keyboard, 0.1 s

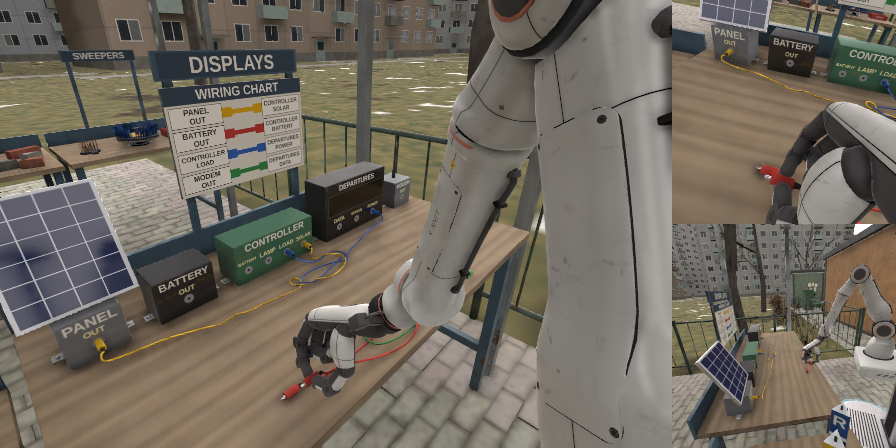R -49 549 455, -33 90 -27, -62 0 79, 0, tips 25 51 154, 26 81 157, 9 62 91, -14 58 81, -31 59 74. Base. Camera 594, 0 44 90, 100 1 0

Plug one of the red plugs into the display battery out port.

> thumb 0 -1 0 index 0 1 1 middle 0 1 -1
